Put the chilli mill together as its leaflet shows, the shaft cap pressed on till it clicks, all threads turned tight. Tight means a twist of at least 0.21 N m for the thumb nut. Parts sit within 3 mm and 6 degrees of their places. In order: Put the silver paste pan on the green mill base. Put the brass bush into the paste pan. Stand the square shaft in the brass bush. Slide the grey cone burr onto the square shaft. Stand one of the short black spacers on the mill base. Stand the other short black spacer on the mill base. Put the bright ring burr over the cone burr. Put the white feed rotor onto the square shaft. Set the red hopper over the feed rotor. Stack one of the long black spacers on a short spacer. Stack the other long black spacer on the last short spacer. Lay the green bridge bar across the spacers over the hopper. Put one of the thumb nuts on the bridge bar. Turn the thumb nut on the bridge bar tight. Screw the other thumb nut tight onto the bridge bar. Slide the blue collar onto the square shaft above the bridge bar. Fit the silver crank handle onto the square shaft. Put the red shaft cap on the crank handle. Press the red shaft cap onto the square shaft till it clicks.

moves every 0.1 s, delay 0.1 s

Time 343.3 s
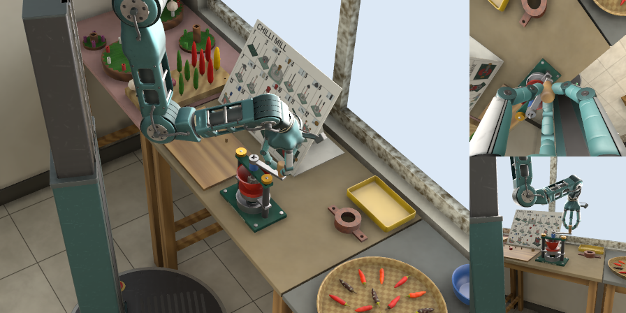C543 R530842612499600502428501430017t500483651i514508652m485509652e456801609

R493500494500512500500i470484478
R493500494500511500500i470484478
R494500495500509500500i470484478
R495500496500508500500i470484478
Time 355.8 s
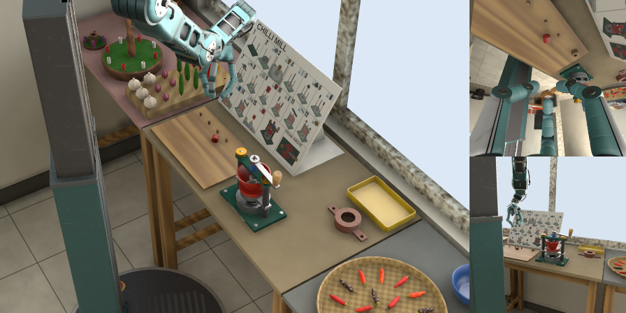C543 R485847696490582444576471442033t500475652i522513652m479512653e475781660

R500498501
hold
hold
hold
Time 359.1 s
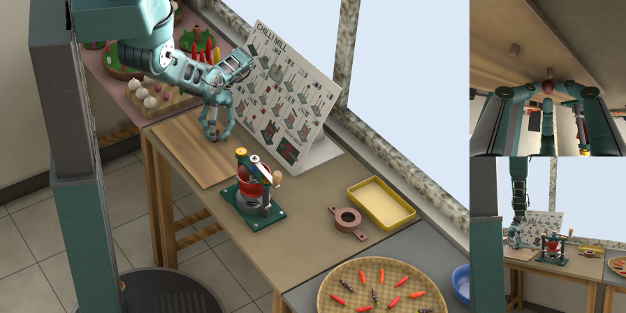C543 R484887694491581442579470446025t500479652i519511652m483510653e476811663

Rt500499500m505497500
Rm505497500
Rm506497500
Rm506497500
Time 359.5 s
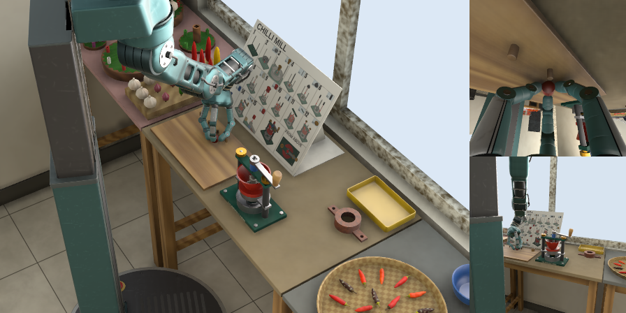C543 R484888694491581442579470446021t500480653i519511653m488507653e476811663

Rt500502499i497499499m503498498
Rt500506498i493496497m507496495
Rt500509497i489493495m510494493
Rt500510496i487493494m511494493
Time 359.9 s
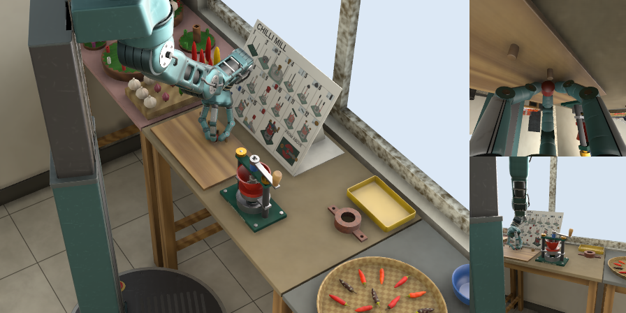C543 R484888694491581442579470446016t500480652i518510652m492505652e476811663

Rm509495494
hold
Rm507496495
Rm507496496
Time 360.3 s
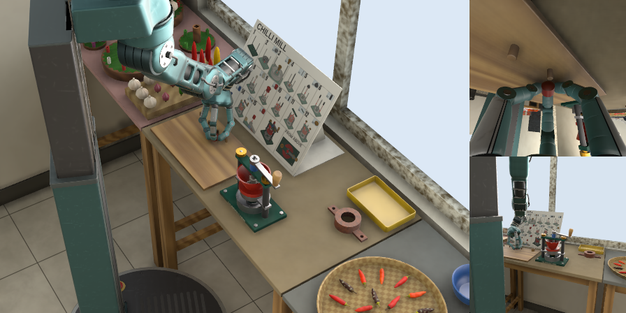C543 R484888694491581442579470446013t500482652i517510652m494503650e476811663

hold
hold
hold
hold
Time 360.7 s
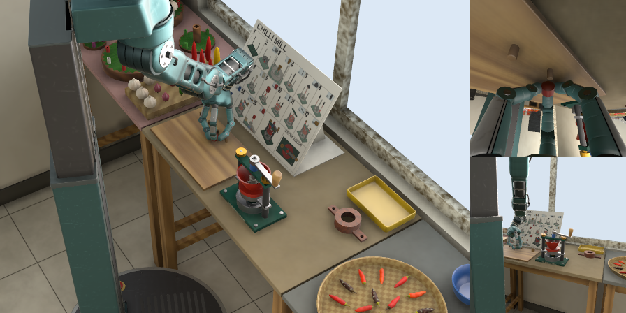C543 R484888694491581442579470446013t500482652i517510652m494503650e476811663

R500501500
Rt500509496i488493494m507496496
hold
Rt500510495i487492493
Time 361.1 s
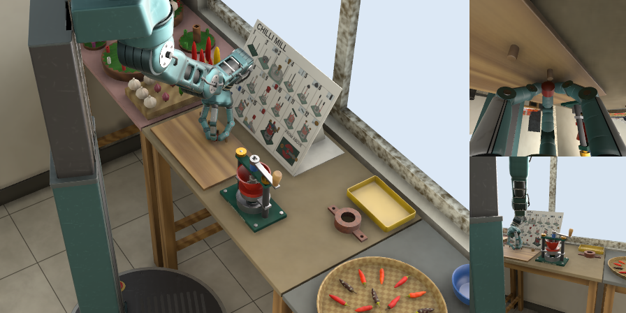C543 R484888694491581442579470446013t500482652i517510652m494503651e476811663

Ri487492493
R499500500
R498493500
R497488499t500508496i489493494m505497497
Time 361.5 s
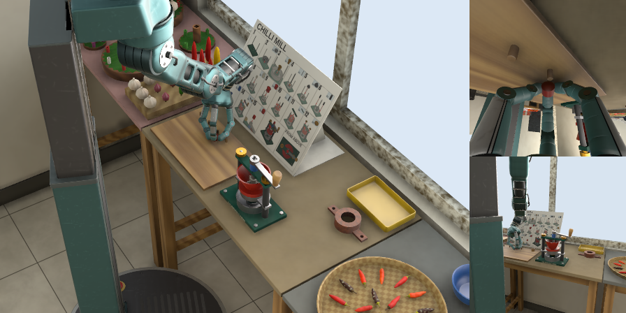C543 R484888694491581442579470446013t500482651i517510652m494503651e476812662

R496490495503504499500t500506497i491494495m503499499
R494496490505509498500t500507497
R492500484507513497500i491494495
R490501482508515496500i492494496
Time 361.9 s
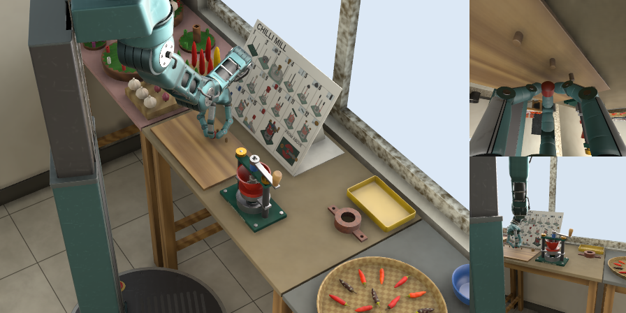C543 R482884692489583446575472440013t500482651i517510652m494504651e473818655

R489501481508515496500i491494495m504498498
R488501482509516496500i491494496
R489502482509515496500i491494496
R489502482508515496500i491494496
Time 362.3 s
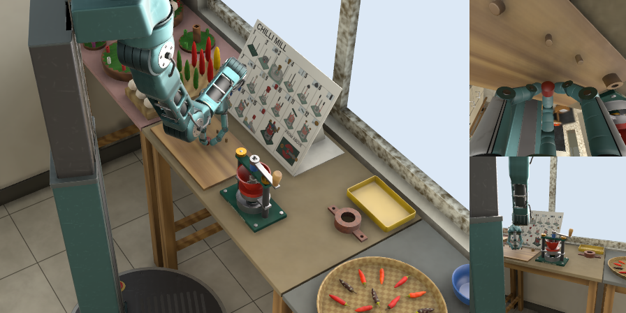C543 R477885684483591462556477420013t500482652i517510652m494504651e463831632

R491503486506512497500i491494495
R493504489505509498500
R496507493503506499500
R498508496502504499500t500506498i493495497m503498499
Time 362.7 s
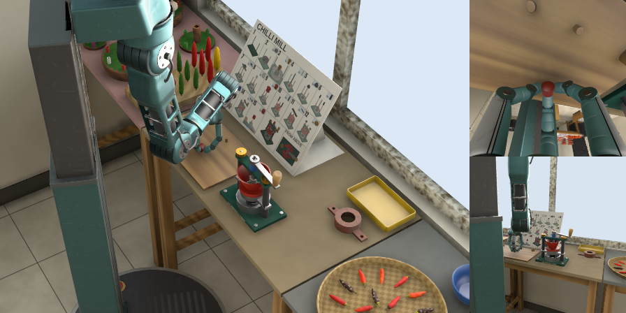C543 R474886679481594473542483411013t500482652i517510652m494504651e458833623

R500506499t500502499i498498499m501499499
R500502500t500499500i501500500m499500500
Ri501501500m499501500
Rt500498500i501501500m498501500
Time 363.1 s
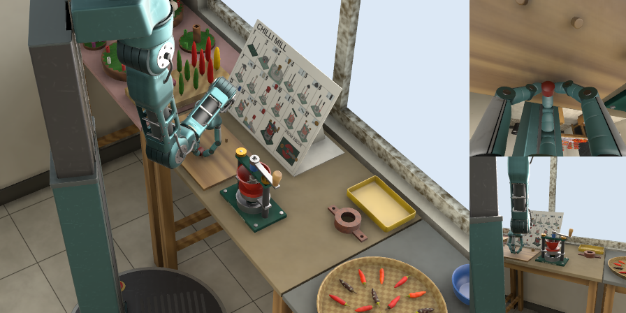C543 R473889678481595475539484409015t500481652i518510652m493504651e456834620

Rt500497500i502501500m498501500
Rt500493500i505503500m493504500
Rt500491501i507504500m488507501
Rt500490501i508505500m488507501
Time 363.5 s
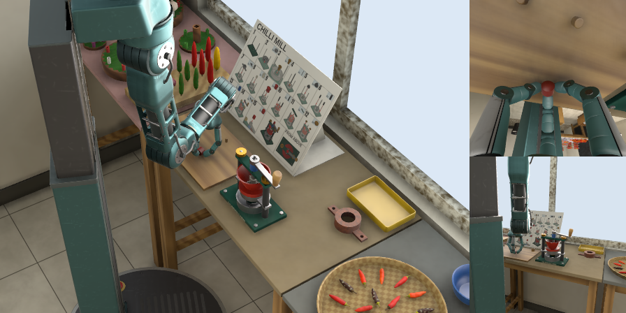C543 R473889678481595475539484409022t500477651i520512652m489506651e456834620

Rt500491502i507504501m491505501
Rt500492502i505503501
Rt500497501i501501501
R500500501499500501500t500502500i496498499m505497498
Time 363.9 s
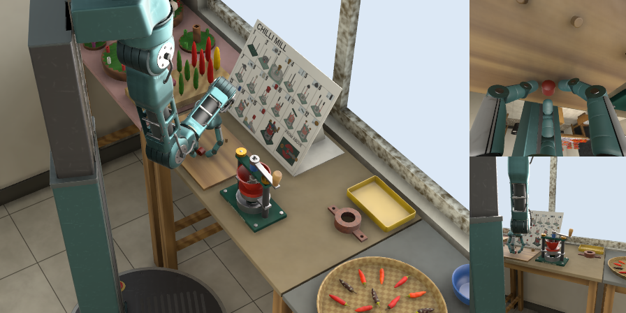C543 R473888678481595475539484409037t500473651i525515652m479512652e456834620

R501500502495500504500t500507498i490494496m510494495
R502500502491500508500t500510497i487492495m513492494
R503500503487501510500
R503499503486501511500t500505498i493496498m507496497
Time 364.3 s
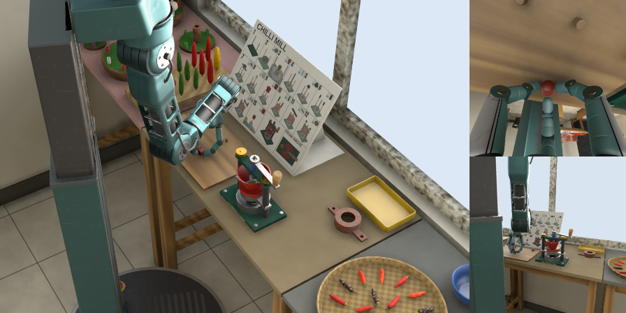C543 R473888678476592469540480411022t500478650i518510649m487508649e459833625

R502498504486501512500t500499501i502501502m499501503
R502499503486501512500t500497502i505503503m494503505
R503499503486501511500t500496502
R502500503488500509500t500498501m494504502
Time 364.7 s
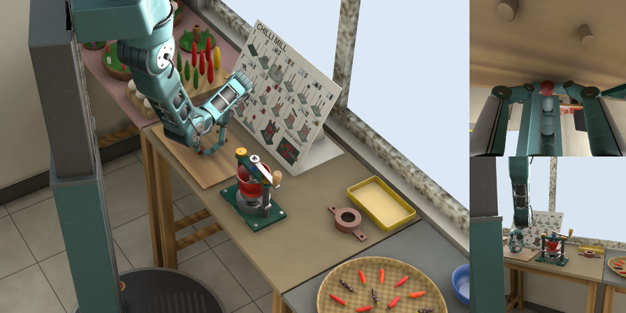C543 R474887679459576449544468416022t500478651i519511651m488507650e470826641

R501500502491500507500t500497501i503502501m491505501
R501500501494500505500i502501501m492505501
R501499500497500503500
hold
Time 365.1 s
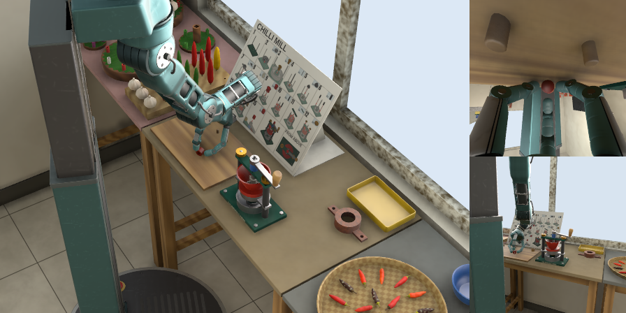C543 R474887680452565441547462420032t500475652i521512652m481511652e475822647

hold
hold
R499501499500498500500
R499502499500495500500
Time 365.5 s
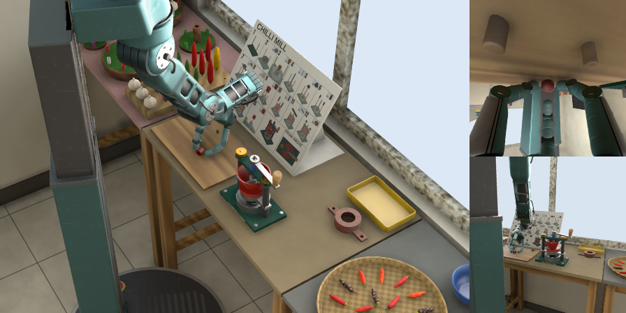C543 R474887679452564440548462421035t500474652i522513652m478513652e476821648

R498502499500494500500
R498501500500495500500
R499501499500497500500
hold
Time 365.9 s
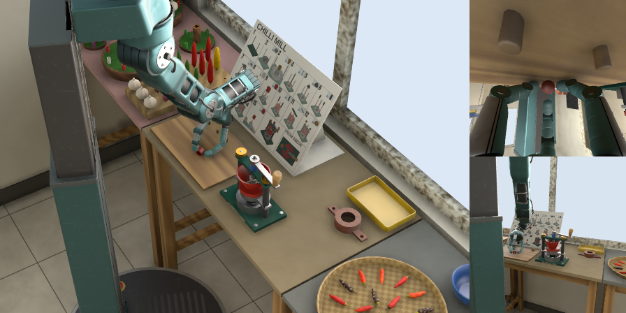C543 R474887679456564437553462424034t500475652i522513652m478513652e475820650

Rt500499501
Rt500502500i498499500m502499500
Rt500504500i496498500m504498500
Rt500504500
R500500500t500504500i496498500m504498500
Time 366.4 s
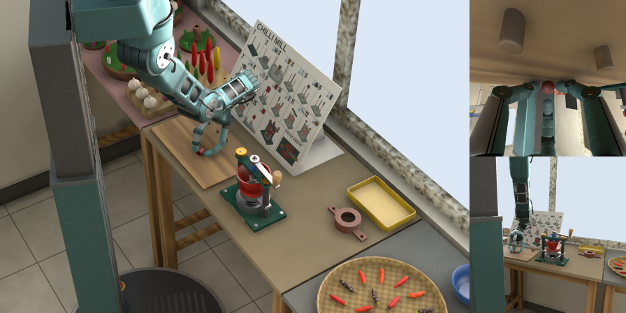C543 R474888679457564437554462425029t500477652i520512652m480512652e475820650

Rt500501500
Rt500504498i494496497m506497497
Rt500507497i490494495m510495495
Rt500508497i490494495m510494495
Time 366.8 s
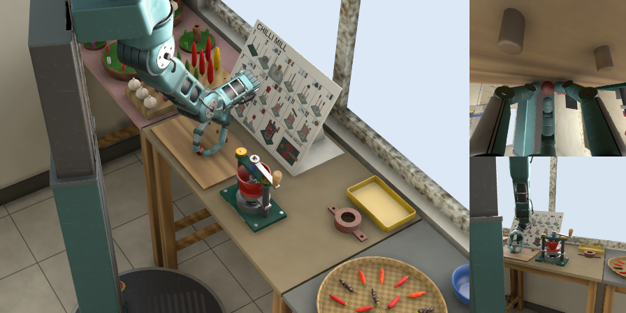C543 R474888679457564437554462425021t500480652i517510652m485509651e475820650

Rm506496497
hold
Rt500507497m501499500
hold
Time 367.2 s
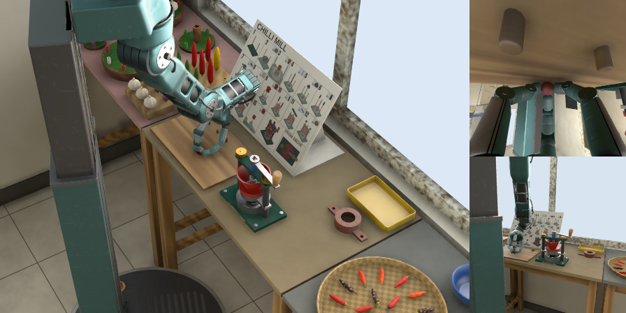C543 R474887679457564437554462425015t500481652i516509651m491505648e475820650

hold
hold
hold
hold
R500498500501500499500
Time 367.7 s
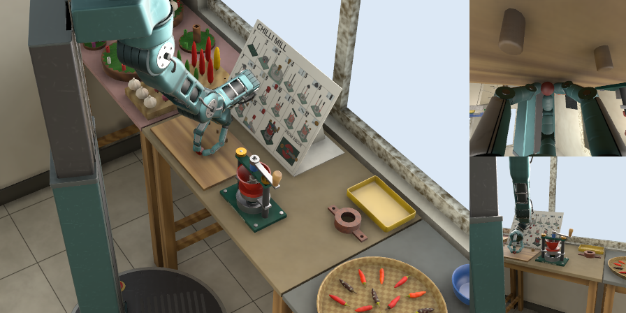C543 R474887679457564437554462425015t500481651i516509651m491505648e475820650

R499497500502500498500
R499496499506500496500i493494497m501499499
R499496498510500493500i493494497m501498499
R498496497513500491500i493494496m501498499
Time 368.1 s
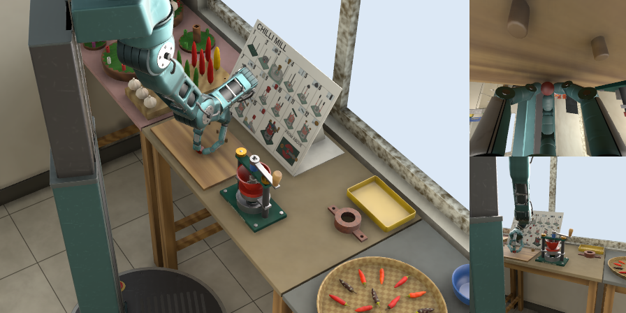C543 R474886679460570441552464422015t500481651i516509651m491505648e473823647

R498496497515500490500i492494496m501498499
R498497497516500490500i493494496m501498499
R498498497516500489500i493494496m501498499
R498500497515500489500i493494496m501498499
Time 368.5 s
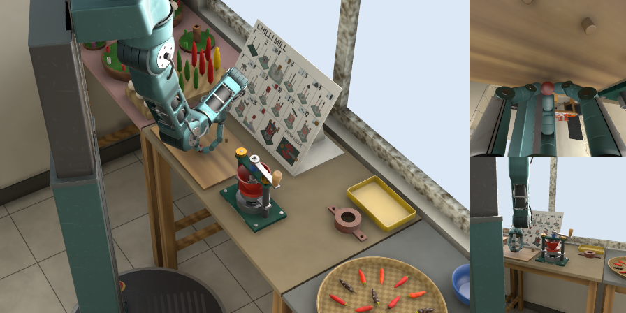C543 R473885678471586459547475415015t500481651i516509652m491505648e464830633

R498500497515499489500i493494496m501498499
R498501497516500490500i493494496m501498499
R499501497516500490500i493493496m501498499
R499501497516500489500i493493496m501498499
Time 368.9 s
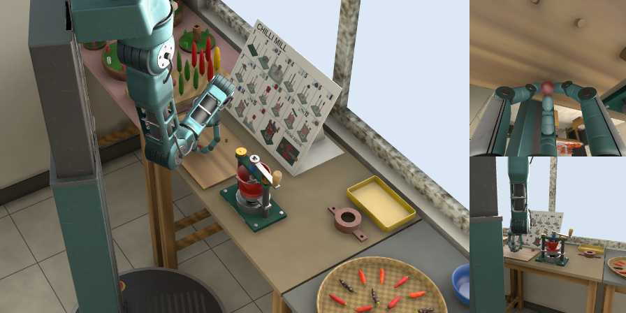C543 R473886678486597480544488411015t500481651i516509652m491505648e456834619

R498502498516500489500i493493496m501498499
R498503498515500490500i493493496m501498499
R499503498513500491500i494493496m501498499
R499502498511500493500i494493496m501498499
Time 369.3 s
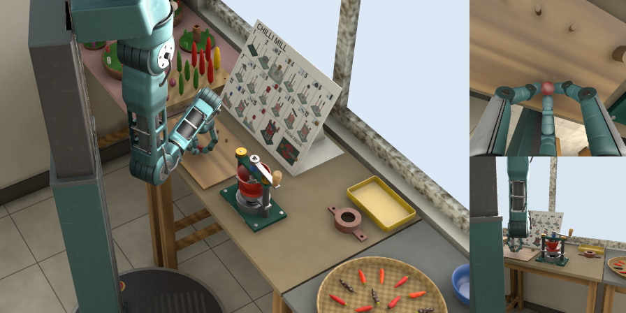C543 R473887678501600502544501410015t500481651i516509652m491505648e447834606

R499501499508500495500i494493496m501498498
R500501500504500497500i494493496m501498498
Ri494493496m501498499
R500500500i494493497m500498500
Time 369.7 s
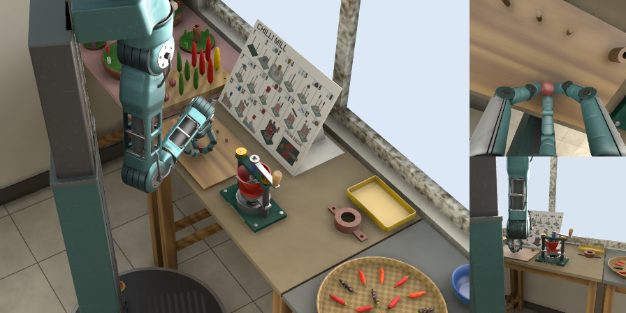C543 R473887678508599512544507410015t500481651i516509651m492505647e443833598

Ri494493496m500498500
Ri494492496m500498499
R500502500i494492496m500498499
R500505500t500507497i494492496m500498499
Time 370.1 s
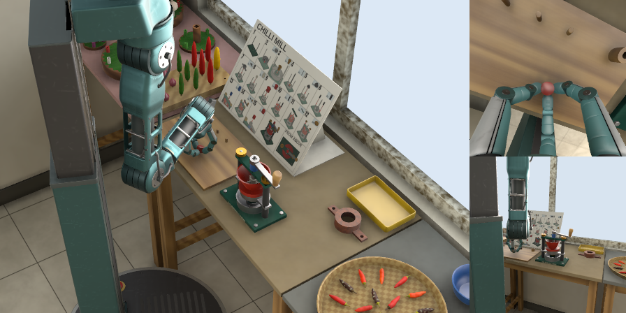C543 R473887678508599511544507410015t500481651i516509651m492505647e443833598

R500505500i494492497m500498500
R500503500i494492496m500498500
Ri494492496m500498500
Rt500506498i495494497m500498500
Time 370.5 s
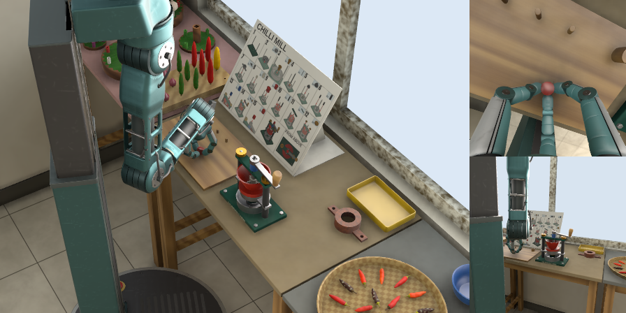C543 R473889678508599511544507410015t500481651i516509652m491505648e443833598

Rt500502499i498498499m500499500
Rt500499500i501500500m499500500
Rt500499500i501501500m499501500
Rt500498500i502501500m498501500
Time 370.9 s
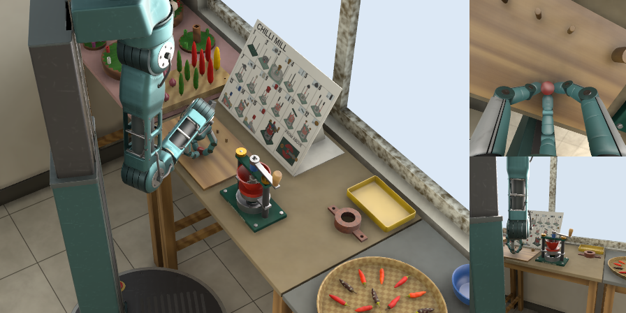C543 R473889678508599511544507410017t500480652i517510652m491505648e443833598

Rt500498500i502501500m497502500
Rt500497500i503502500m497502500
Rm495503501
Rt500498500i503502500m493504503
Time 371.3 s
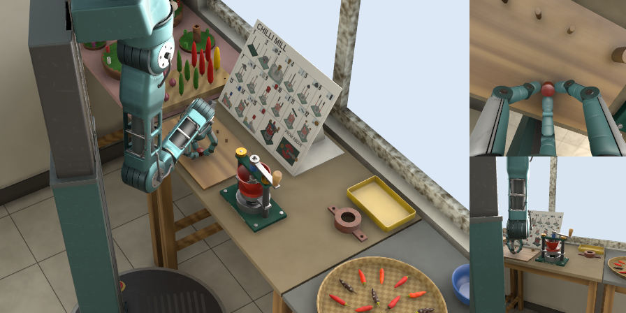C543 R473889678508599511544507410023t500477652i520511652m488507648e443833598

Rt500498500m492505503
Rm493504503
Rm495503502
Rt500499501
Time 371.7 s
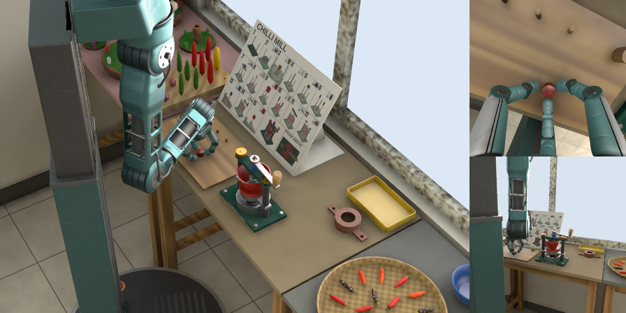C543 R473889678508599511544507410032t500475652i522513652m480511651e443833598

R500499500m498501501
hold
hold
hold
R501499501497500502500
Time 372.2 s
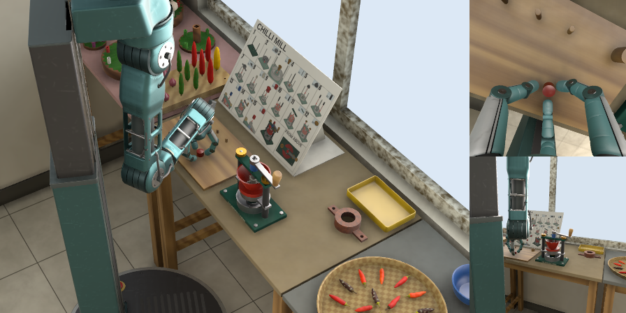C543 R473889678508599511544507410034t500474653i522513652m478512652e443833598

R502498503494500504500
R503498504492500505500
R503499504492500505500
R502499502495500503500
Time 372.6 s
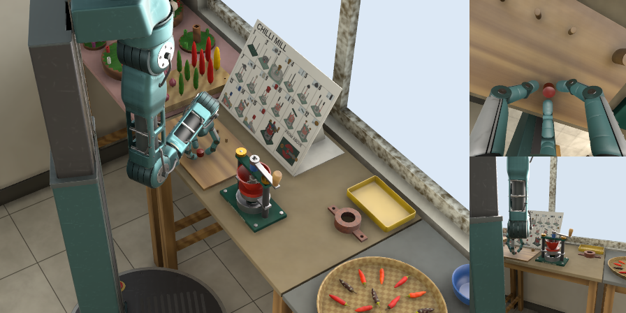C543 R473888678502600503544502410035t500474653i522513652m478513652e446834603

hold
hold
hold
R500502499
